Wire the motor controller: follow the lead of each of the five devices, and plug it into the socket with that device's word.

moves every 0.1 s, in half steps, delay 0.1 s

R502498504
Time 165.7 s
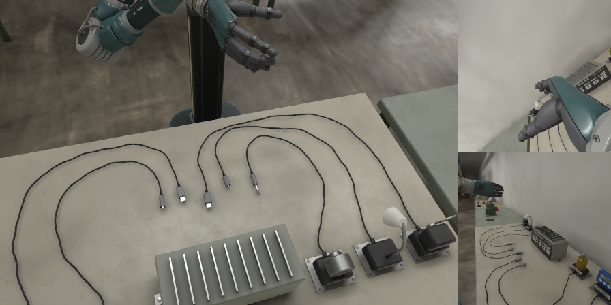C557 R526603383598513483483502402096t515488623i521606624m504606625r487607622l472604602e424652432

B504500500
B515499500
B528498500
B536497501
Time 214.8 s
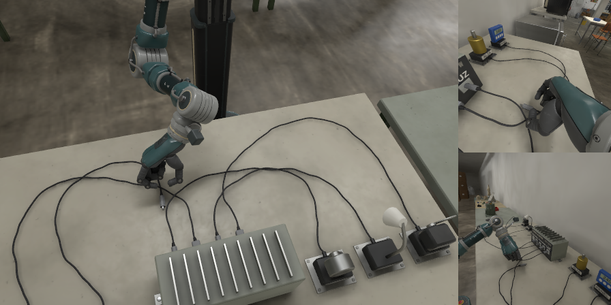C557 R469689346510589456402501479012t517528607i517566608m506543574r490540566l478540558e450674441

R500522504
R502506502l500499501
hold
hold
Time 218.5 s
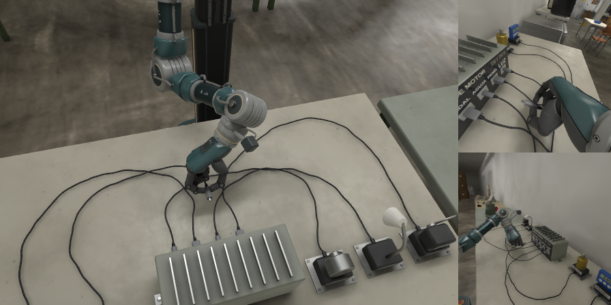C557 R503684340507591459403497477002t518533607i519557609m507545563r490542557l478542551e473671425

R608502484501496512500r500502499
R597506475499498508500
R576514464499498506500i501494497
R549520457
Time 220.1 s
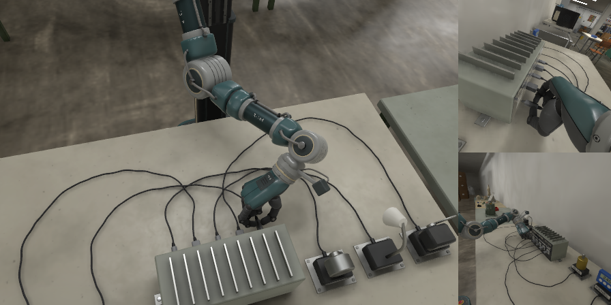C557 R527690323501592462404490474002t518533607i518557609m507545563r490543556l478542551e494656409

R502498496
R502498496
R503498494
R503498494t500506497i501493496
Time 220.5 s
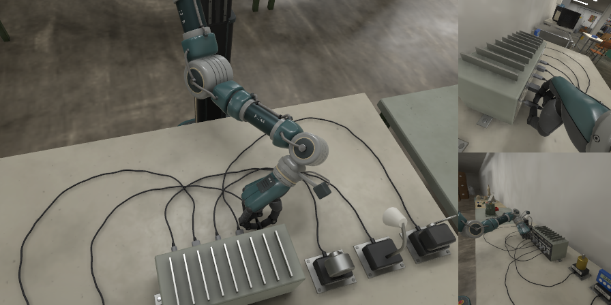C557 R527690321501592462404490474002t518533607i518557609m507545563r490543556l478542551e495655408

R502498496t501507497i502492495
Rt502508497i502491495
Rt502509496i502490494
Rt503510495i502489493
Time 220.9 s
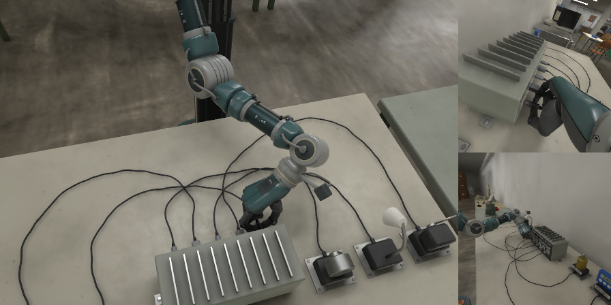C557 R527690321501592462404490474002t517534607i519557609m507545563r490543556l478542551e495655407

Rt503516492i503485490m500500501r500499501l501499501
R502500498t504523486i505479484
R502500496t504523485i505478483
R505498494498504502500r500501499l500501500
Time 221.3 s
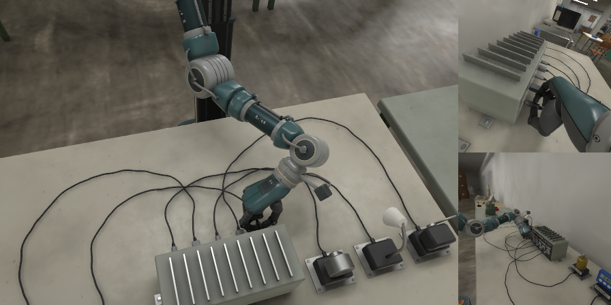C557 R528690321501593462404490474002t516534607i518557609m507545564r490542557l479541552e496654407

R507498491t505524485m500500499e508480481
R510498487500504500500e507476477
R508496485500506500500e510474479
R510494483e514472479
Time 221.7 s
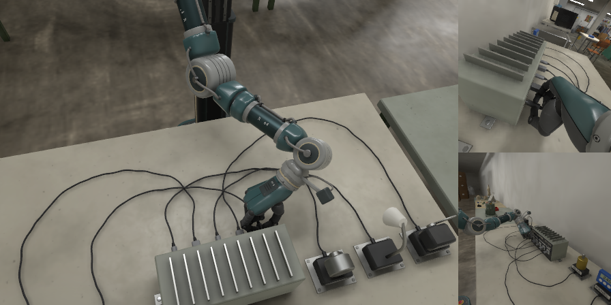C557 R528691320499593462403489477001t516535606i518557609m507545563r490543556l478542551e496652405

R508496483498504500500
hold
hold
R502494496500494498500
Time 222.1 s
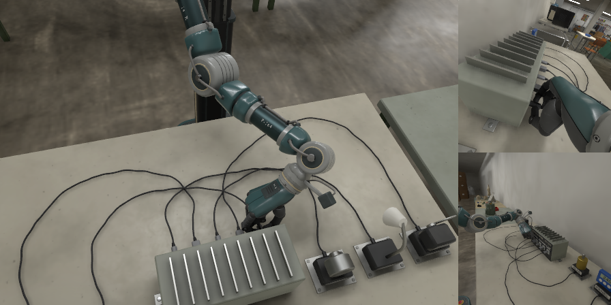C557 R528691318498592462403489480001t515535606i518557609m507545563r490543556l478542551e498649403

R498494502500488498500t505518489i505480486l500500499
R498494504498490500500t504514492i504484490
Rt503511494i503488492
R499496506t502508496i502490494
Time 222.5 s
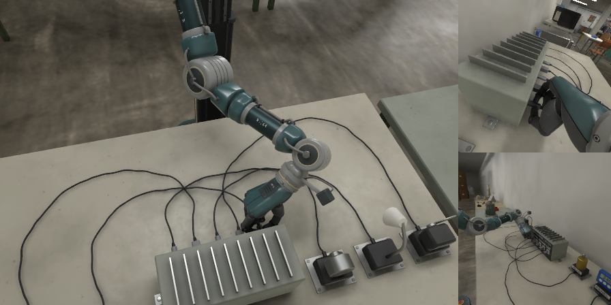C557 R528691319500592462404490474001t516535606i518557609m507545563r490543556l478542550e495652404

R499496508t502507496i502491495
Rt501505497i501493496
hold
Ri501494496
Rt501505498i501494497l501500501
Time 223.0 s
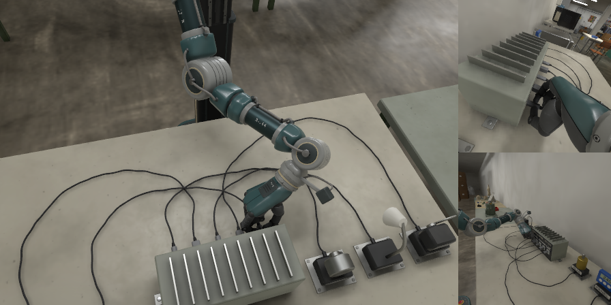C557 R528690319500592461404490474002t517534607i518557609m507545563r490543556l478542550e494652404

Rt501503498i501496497l500500501
R499498508t500501499i500499499l500499500
R499496512t500499500i500501500l500500499
R496482520i500501500
R491468529t500498500i500502500
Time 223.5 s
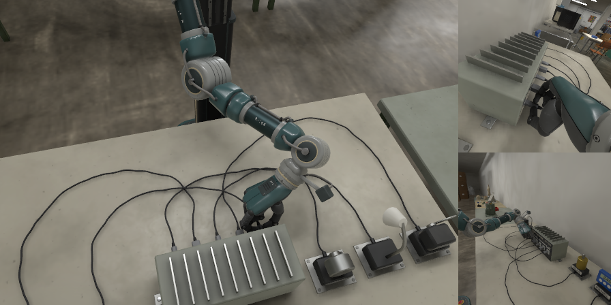C557 R528689321500592461404490474003t517533607i518558609m507545563r490543556l478542550e493654405

R482456538498498500500t500495500i499506500m500499503r500499502l500499501
R471448547496498498500t500491500i499511499m500499506r500496504l500499503
R448450554491494493500t499487502i498514499r500499505l501498506e423538524
R429454558483490488500t498487502i498514499m500500506r500499503l501499504e397544535
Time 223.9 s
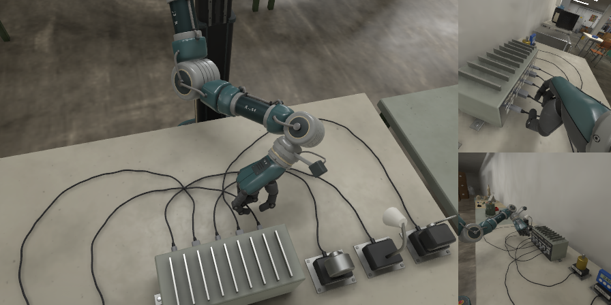C557 R523680329503591459404491473014t517526607i517566608m507543567r490541559l478541552e487658408

R419458561477488485500t498492500m500500506r500501505l501498504e386542548
R417460561476488483500t499497499l501499503e385534557
R421462560478488483500t501500499l501499503e389522558
R428462554481488486500r500500502
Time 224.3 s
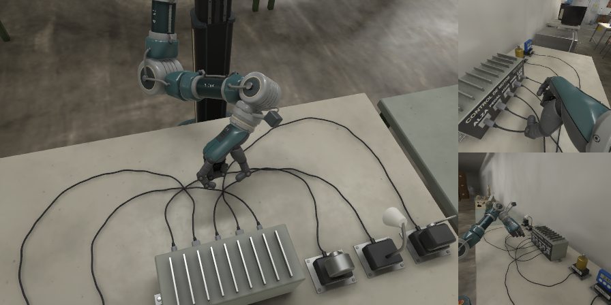C557 R504670342519581445407498464030t515516607i516578608m507543574r490541564l479539558e457668421

R445470540487492492500l500500501
R465482526492496495500r500499501l500500501
R486492515r500499501
R497496506498500500500
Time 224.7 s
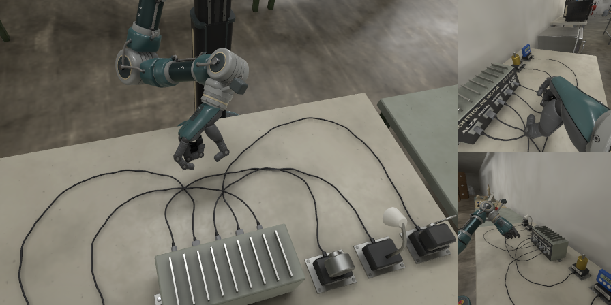C557 R495666348526577441408500460029t516516607i516578608m507543574r490541565l479539559e447668427

hold
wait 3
R500500504
hold
hold
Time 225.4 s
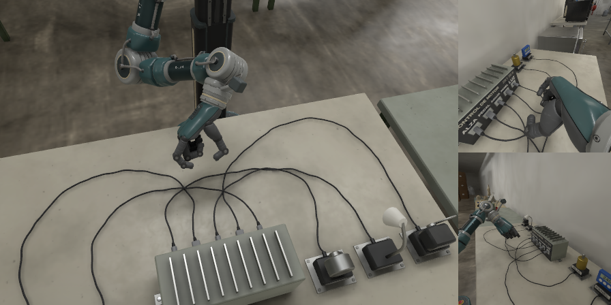C557 R495666348526577441408500460029t516516607i516578608m507543574r490540566l479539559e446668428

hold
hold
hold
hold
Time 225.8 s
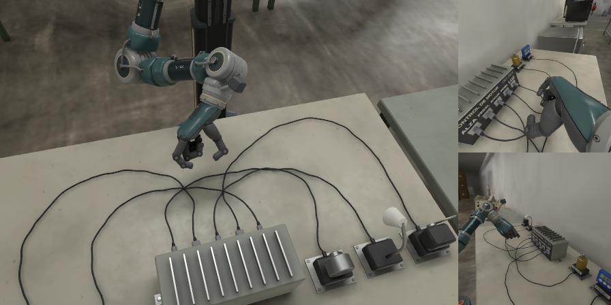C557 R495666348526577441408500460029t516516607i516578608m507543574r490540566l479539559e446668428

hold
hold
hold
hold
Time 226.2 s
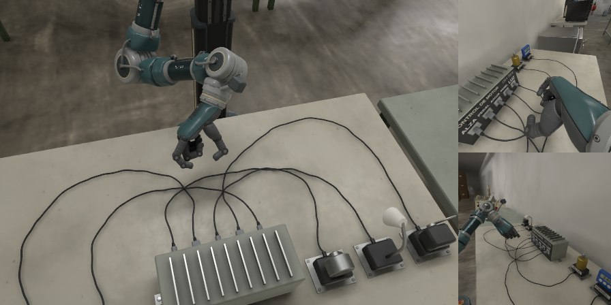C557 R495666348526577441408500460029t516516607i516578608m507543574r490540566l479539559e446668428

done
